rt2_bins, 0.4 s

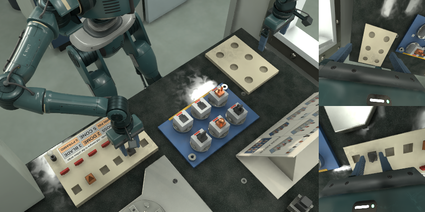R 461 -311 53, 17 -3 -99, -12 -99 1, 41. L 562 302 185, 0 1 -100, -8 -100 0, 110. Base. Camera 887 -568 1085, -39 36 -85, 71 71 -2

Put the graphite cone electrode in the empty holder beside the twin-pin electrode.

0 127 128 122 128 128 128 161 128 128 128 128 128 128 0 128 128 128
